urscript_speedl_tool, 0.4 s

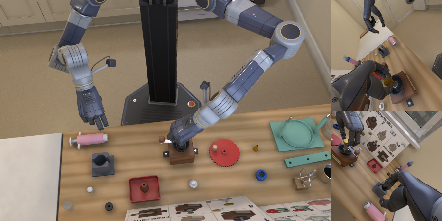R -240 932 534, 0 100 0, 32 0 -95, 33, tips 15 23 124, 24 70 125, 7 70 125, -10 40 66, -21 39 60. L 38 986 490, 0 100 1, 99 0 16, 20, tips 15 -30 124, 24 -65 125, 6 -65 125, -10 -43 56, -22 -41 51. Base. Camera 1929, -2 85 52, 100 2 0

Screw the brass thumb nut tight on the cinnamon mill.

speedl(in_tool([0.000, 0.001, 0.000, 0.00, 0.00, 0.00]), a=5) # right
rq_move(169) # right
set_thumb([0.000, 0.000, 0.000]) # right
set_index([0.000, 0.000, 0.000]) # right
set_middle([0.000, 0.000, 0.000]) # right
set_ring([0.000, 0.000, 0.000]) # right
set_little([0.000, 0.000, 0.000]) # right
speedl(in_tool([0.001, 0.000, 0.002, 0.00, -0.01, 1.89]), a=5) # left
rq_move(241) # left
set_thumb([0.000, 0.000, 0.000]) # left
set_index([0.000, 0.000, 0.000]) # left
set_middle([0.000, 0.000, 0.000]) # left
set_ring([0.000, 0.000, 0.000]) # left
set_little([0.000, 0.000, 0.000]) # left
set_base([0.000, 0.000, 0.000])
